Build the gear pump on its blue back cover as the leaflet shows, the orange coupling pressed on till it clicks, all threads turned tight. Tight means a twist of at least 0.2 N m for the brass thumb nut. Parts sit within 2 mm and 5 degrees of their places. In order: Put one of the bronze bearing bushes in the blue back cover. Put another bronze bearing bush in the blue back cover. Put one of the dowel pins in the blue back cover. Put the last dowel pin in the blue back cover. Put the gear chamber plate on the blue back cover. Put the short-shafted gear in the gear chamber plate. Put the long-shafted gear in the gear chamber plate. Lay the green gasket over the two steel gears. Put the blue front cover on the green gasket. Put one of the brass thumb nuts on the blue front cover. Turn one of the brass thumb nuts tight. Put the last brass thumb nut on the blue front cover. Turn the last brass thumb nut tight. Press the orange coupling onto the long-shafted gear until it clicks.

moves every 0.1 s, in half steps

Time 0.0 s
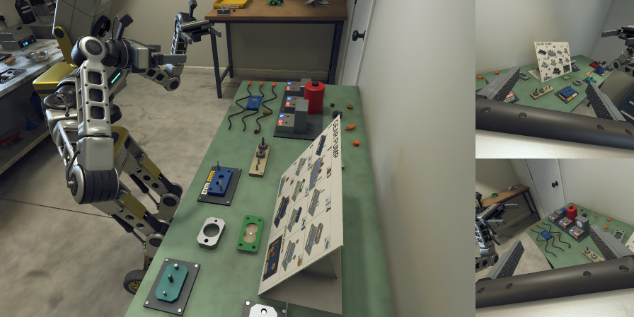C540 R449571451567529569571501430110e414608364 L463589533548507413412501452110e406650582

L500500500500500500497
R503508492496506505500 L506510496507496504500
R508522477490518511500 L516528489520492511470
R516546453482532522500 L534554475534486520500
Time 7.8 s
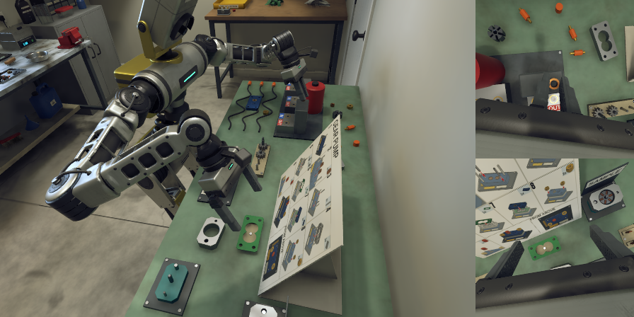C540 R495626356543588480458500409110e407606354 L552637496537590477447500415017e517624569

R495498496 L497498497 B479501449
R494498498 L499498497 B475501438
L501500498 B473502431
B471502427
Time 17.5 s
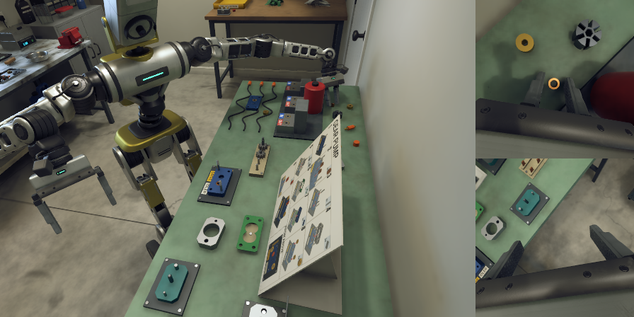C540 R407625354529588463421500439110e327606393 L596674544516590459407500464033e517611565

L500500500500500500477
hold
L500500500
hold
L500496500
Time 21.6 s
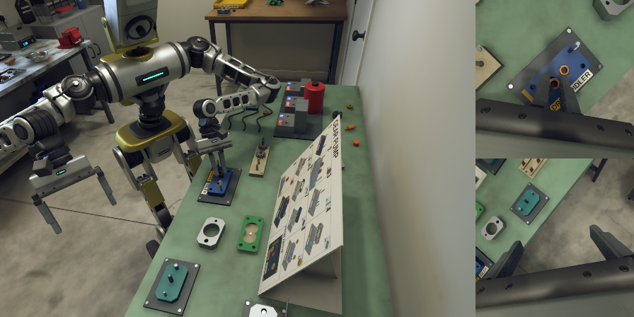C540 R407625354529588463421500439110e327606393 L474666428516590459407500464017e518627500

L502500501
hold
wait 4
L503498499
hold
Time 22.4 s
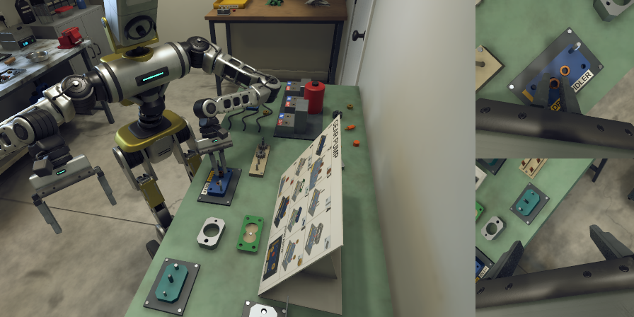C540 R407625354529588463421500439110e327606393 L475665428516590459407500464017e518627500

L500500500
hold
L499502502
L500506500
L500510500
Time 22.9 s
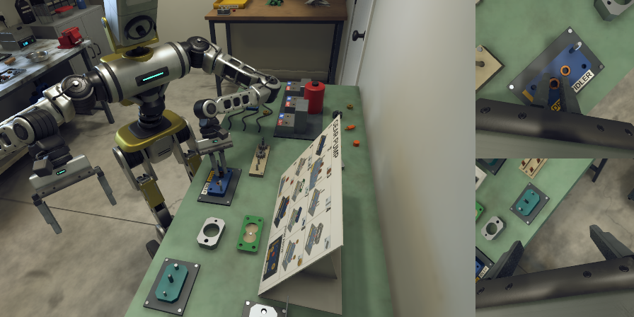C540 R407625354529588463421500439110e327606393 L475666428516590459407500464017e518627500

L500510500
L500510500
L500512500
L500510500
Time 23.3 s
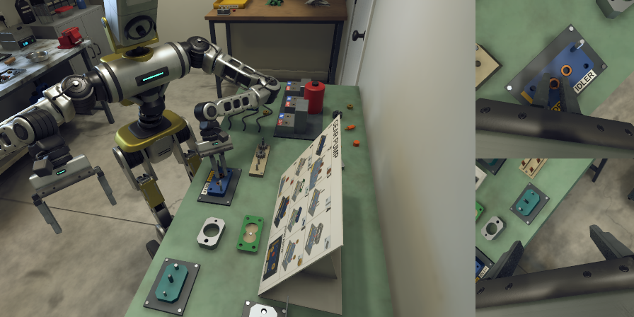C540 R407625354529588463421500439110e327606393 L475669428516590459407500464017e518628501

hold
hold
hold
L500500500500500500510
L500500500500500500507
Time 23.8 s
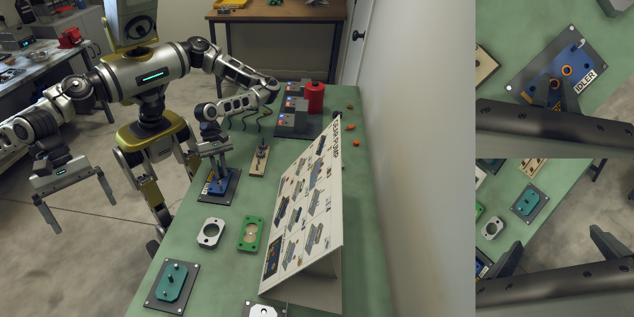C540 R407625354529588463421500439110e327606393 L475669428516590459407500464027e518629501

hold
hold
L500484500
L500458500
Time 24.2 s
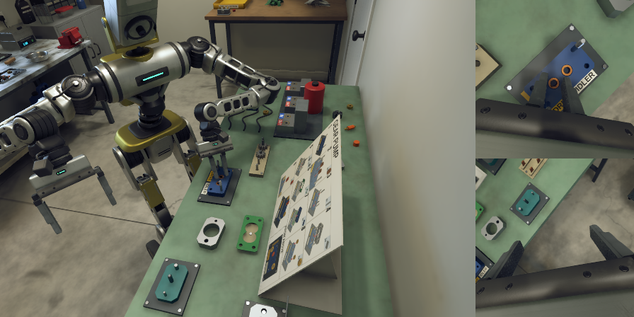C540 R407625354529588463421500439110e327606393 L475668428516590459407500464024e518628501

L501436503500502500500
L507428504500504500500
L528438516500508500500
L559460532500514500500
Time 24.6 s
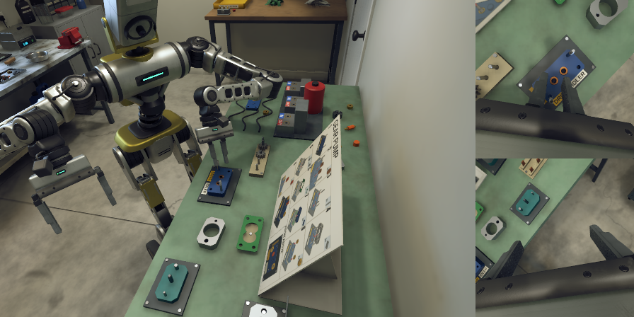C540 R407626354529588463421500439110e327606393 L477654430514590459406500467024e520622501

L585482547500522500497
L603498558500528500500
L602514559500530500500
L592528554500526500500
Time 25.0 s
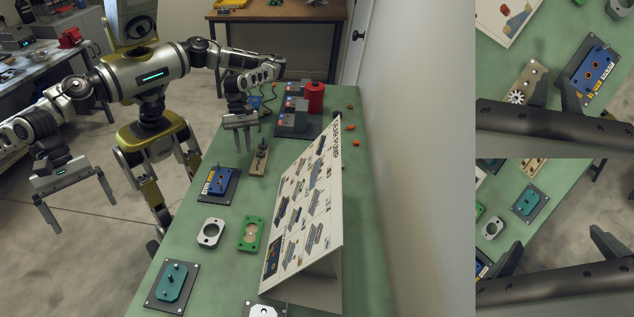C540 R407625355529588463421500439110e327606393 L497653441506590457401500485021e526617528

L567538539500518500500
L539546521500510500500
L515540507501506498500
L504520501
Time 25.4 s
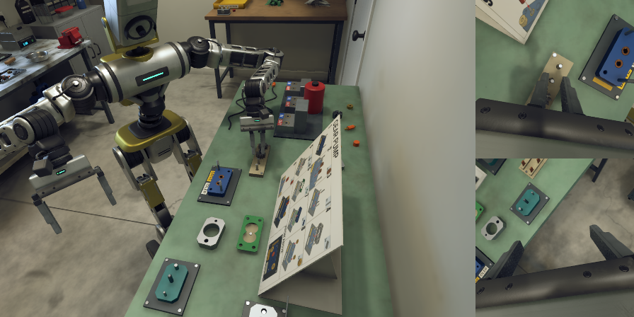C540 R407625354529588463421500439110e327606393 L507662447502590456400500495021e525617540

L500504500
hold
hold
L501518498
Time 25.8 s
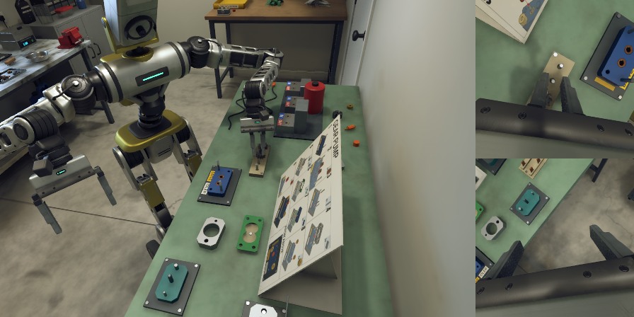C540 R407625354529588463421500439110e327606393 L507662447503590456400500495021e525617540

L501534498e498506499
L500542500
L502536501
L500522500
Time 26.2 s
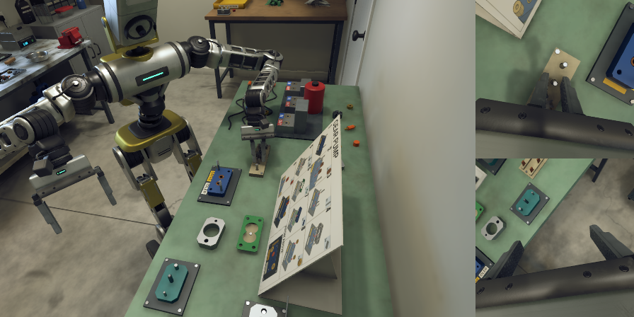C540 R407625354529588463421500439110e327606393 L507670447503590456400500495021e525619540

hold
hold
hold
L500500500500500500479
hold
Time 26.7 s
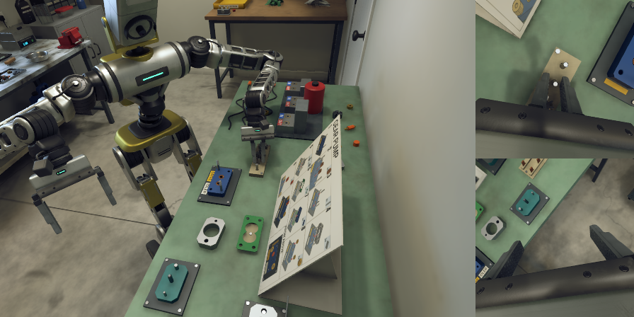C540 R407625354529588463421500439110e327606393 L507671447503590456400500495007e524619540

hold
hold
L500488500
L500464500
L492446493
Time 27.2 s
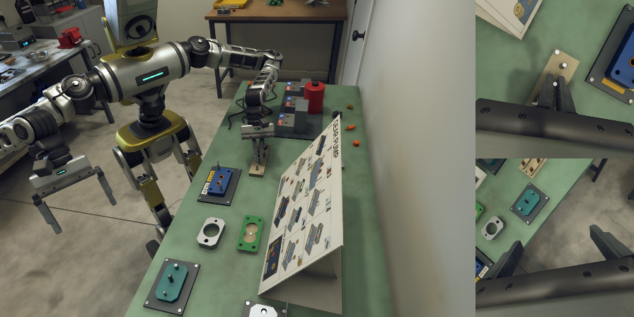C540 R407625354529588463421500439110e327606393 L507667447503590456400500495007e525618540

L477442482
L453446463
L430452445
L415460432e500506386
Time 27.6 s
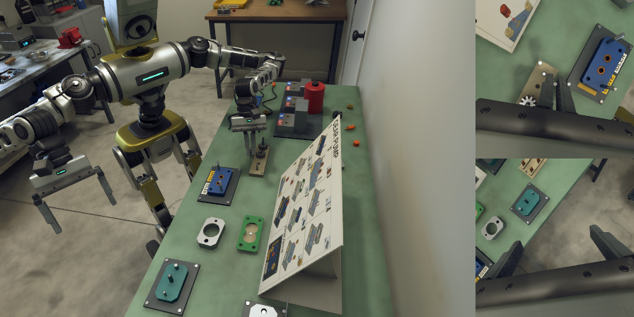C540 R407625355529588463421500439110e327606393 L498656439503590456400500495007e526618528

L408468427e489500374
L406472427
L406478427
L413488431
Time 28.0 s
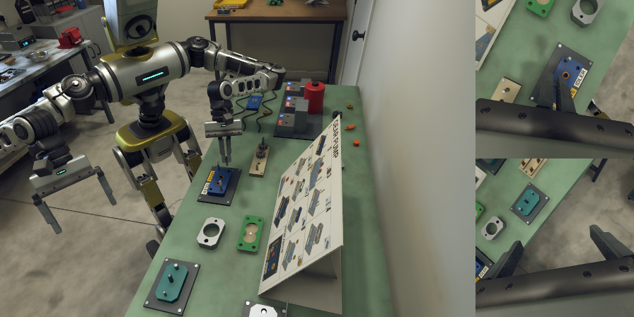C540 R407625354529588463421500439110e327606393 L481650426503590457400501495007e522618501

L427502442
L448522460
L473544480499500502500
L490558492
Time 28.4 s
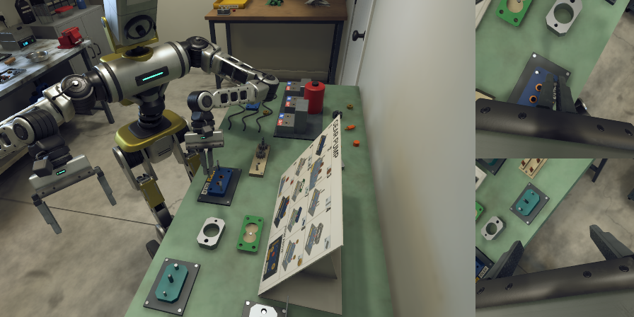C540 R407625354529588463421500439110e327606393 L467654415503590457400500495007e515620489

L498558499
L500542500
L502520501
L502504501
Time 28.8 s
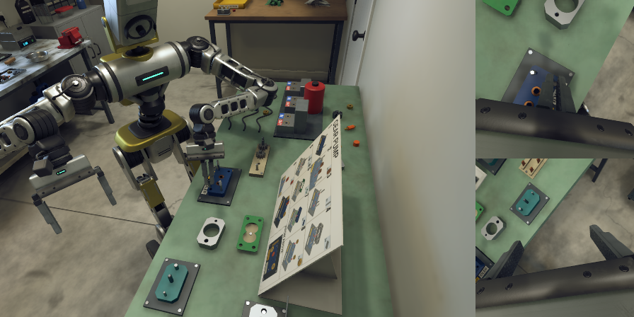C540 R407625354529588463421500439110e327606393 L466663415502590456400500495007e514625490

hold
hold
L500502500
L500506500
L500508500
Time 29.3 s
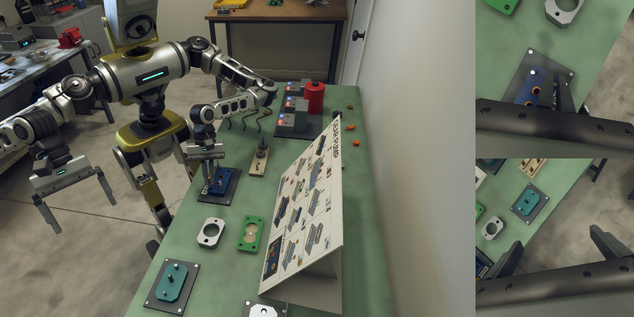C540 R407625354529588463421500439110e327606393 L467663415502590456400500495007e514625491

L500510500
L500510500
L500510500
L499510502
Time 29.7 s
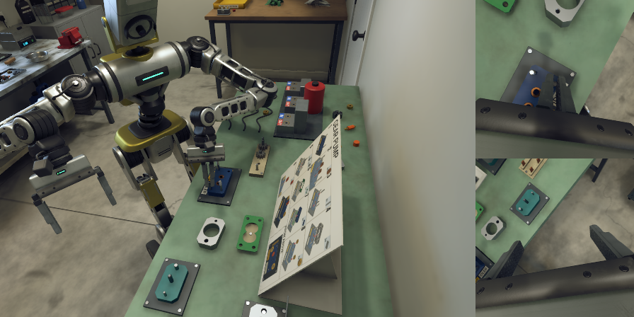C540 R407625354529588463421500439110e327606393 L467665415502590456400500495007e514626491

L499510502
L500510500
L500510500
L500508500
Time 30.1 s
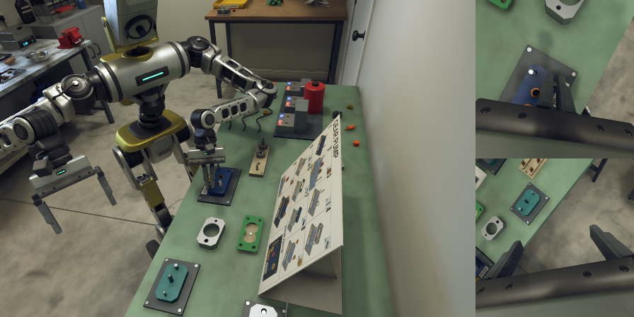C540 R407625354529588463421500439110e327606393 L466668415502590456400500495007e514627491

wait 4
L500502500
hold
hold
L498502499500500500510
L498502499500500500507
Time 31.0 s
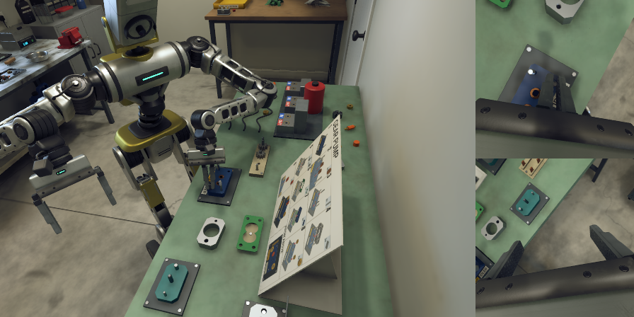C540 R407625355529588463421500439110e327606393 L466668415502590456400500495015e514627492

L500502500
hold
L500486500
L500458500
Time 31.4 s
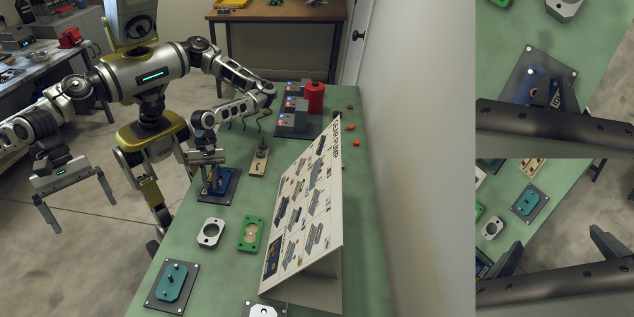C540 R407625354529588463421500439110e327606393 L466668415502590456400500495017e514627491

L502436501
L507430504
L526442517
L556462535
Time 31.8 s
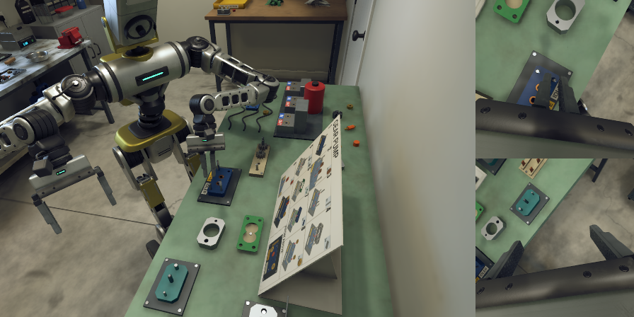C540 R407625354529588463421500439110e327606393 L467655415502590456400500495014e516621491

L584482551500500500507
L601498563
L606512567500500500504
L608520568e526486625
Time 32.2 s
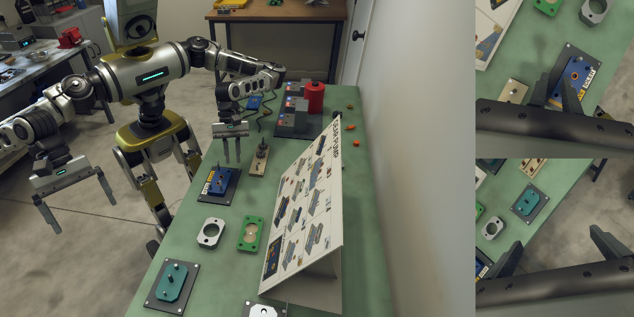C540 R407625354529588463421500439110e327606393 L489653429502590456400500495022e525619513

L594530559
L571540545
L544548527
L522550511
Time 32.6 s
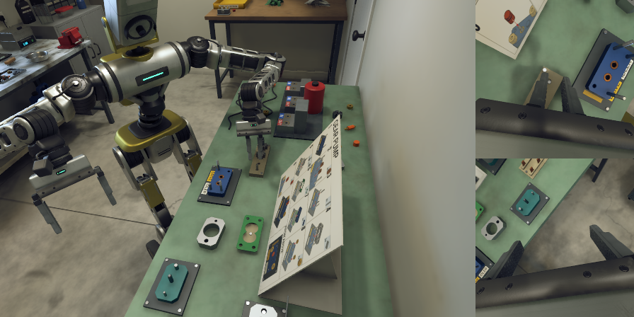C540 R407625355529588463421500439110e327606393 L504661439502590456400500495022e526618531

L505550504
L500548500
L498534499
L498516499
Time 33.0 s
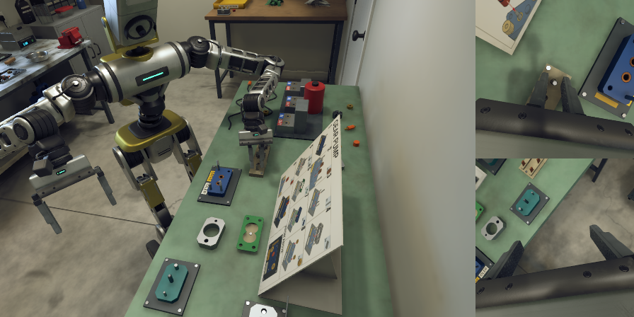C540 R407625354529588463421500439110e327606393 L505670439502590456400500495022e525622532

hold
hold
hold
L500498500500500500478
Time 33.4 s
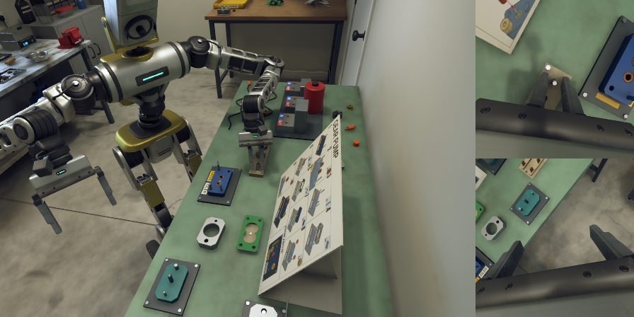C540 R407625354529588463421500439110e327606393 L505671439502590456400500495022e525622532

hold
hold
hold
L500486500
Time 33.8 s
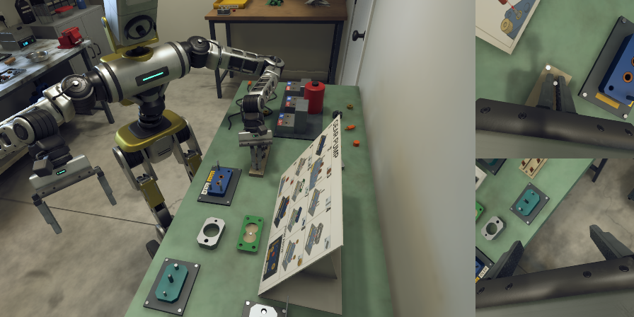C540 R407625354529588463421500439110e327606393 L505670439502590456400500495007e525622532

L500462500
L488440498500506500500
L468428494500514500500
L440430491500524500500
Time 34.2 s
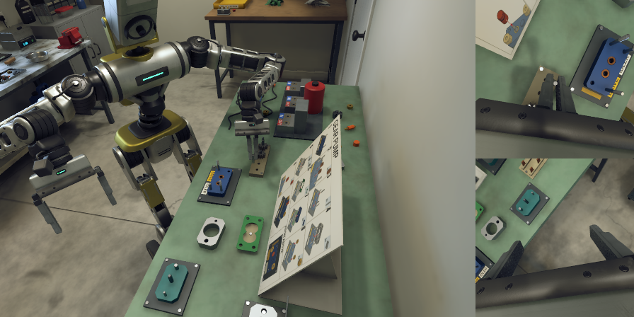C540 R407625355529588463421500439110e327606393 L500658438499590456400500502007e526618530

L413438488500532500500
L407456488500534500500e502486444
L420480488500526500500
L442512491502518501500
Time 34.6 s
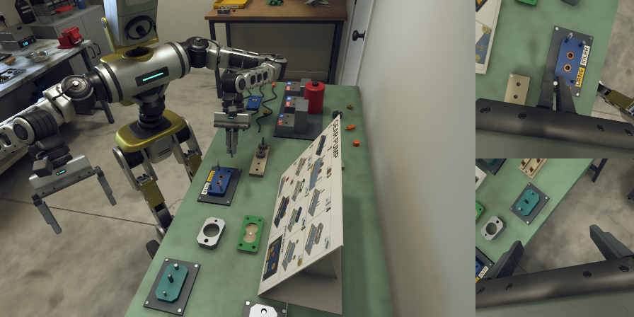C540 R407625354529588463421500439110e327606393 L483650436491590457403501523007e526616520

L468544496502510501500
L488560498499506502500
L498560499
L502544501
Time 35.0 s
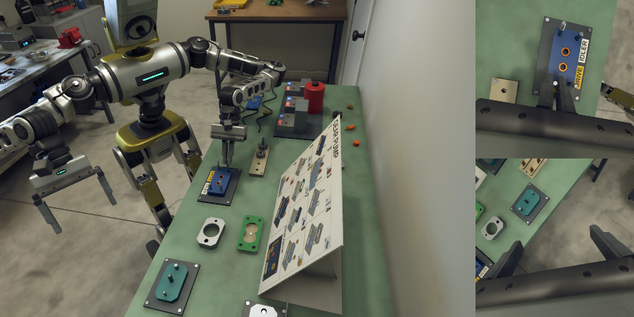C540 R407625355529588463421500439110e327606393 L480662435488590458404500527007e525621519

L502522501
hold
L500500500
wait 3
L501498498
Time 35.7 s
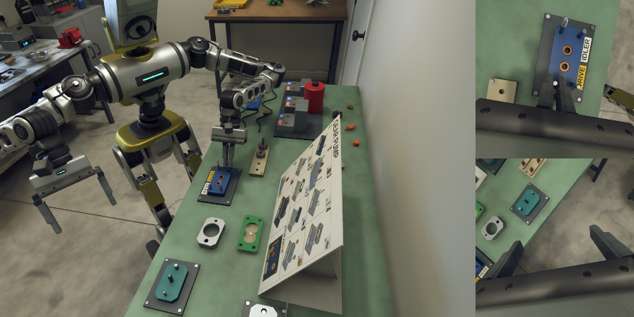C540 R407625354529588463421500439110e327606393 L480663435488590458404500526007e525623519

hold
L500498500
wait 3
L500504500
L502508501
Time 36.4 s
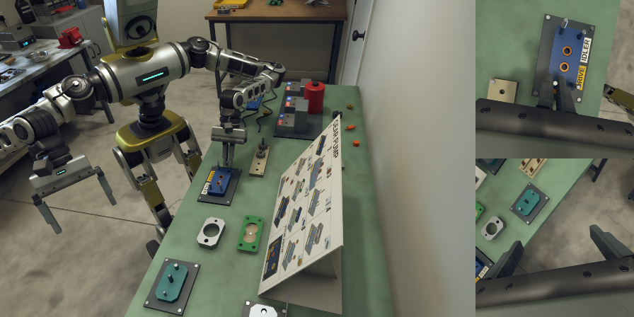C540 R407625354529588463421500439110e327606393 L480663435488590458404500526007e525623519

L502510501
L500510500
L500510500
L500510500
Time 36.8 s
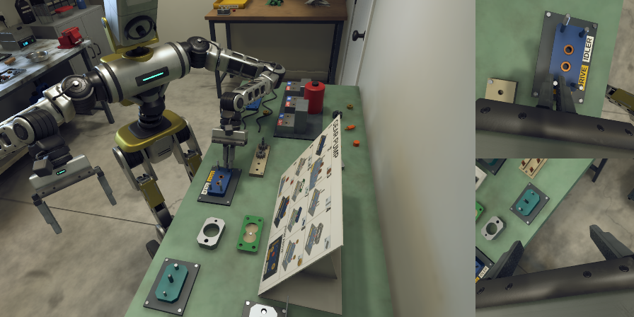C540 R407625354529588463421500439110e327606393 L480665435488590458404500526007e524623520

L500510500
L500512500
L500510500
L500510500
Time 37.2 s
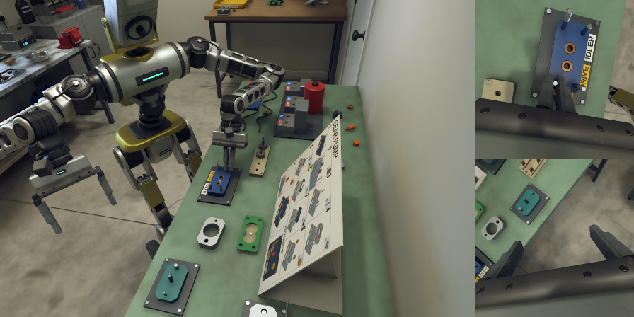C540 R407625354529588463421500439110e327606393 L480667435488590458404500526007e524624520

hold
hold
L500502500500500500510
L500502500500500500507
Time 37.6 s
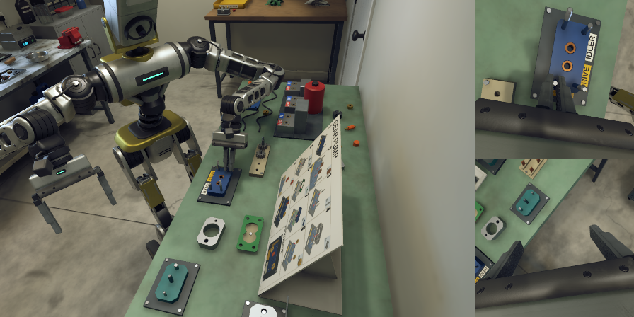C540 R407625354529588463421500439110e327606393 L480668435488590457404500526016e524625520

hold
hold
L500496500
L500474500
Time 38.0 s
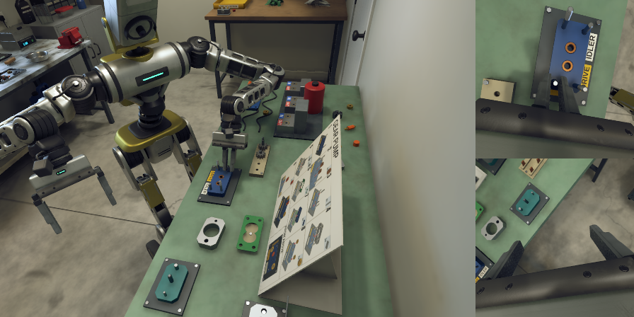C540 R407625354529588463421500439110e327606393 L480668435488590457404500526014e524625520

L500450500
L504436501
L510438501500498500500
L539454504500496500500
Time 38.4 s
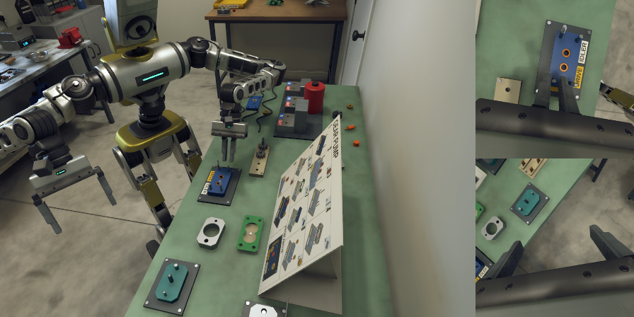C540 R407625354529588463421500439110e327606393 L481658435488590457404500526014e525620519

L571470507500494500509
L602486511498490499500
L616496513496486501519
L623504516496484501500e500482563
